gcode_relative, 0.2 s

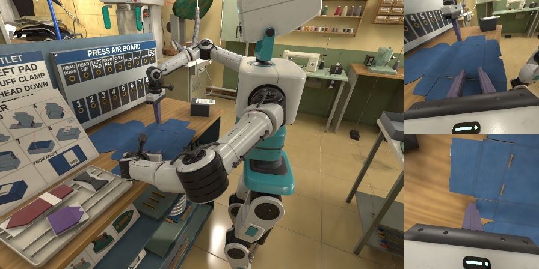R 554 -164 12, 0 -2 -100, 14 99 -2, 0. L 456 145 19, 11 -90 -42, -99 -12 0, 38. Base. Camera 142 832 525, 14 -86 -49, -98 -18 3

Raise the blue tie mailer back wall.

T1 G91 G1 X0.2 Y1.0 Z4.4
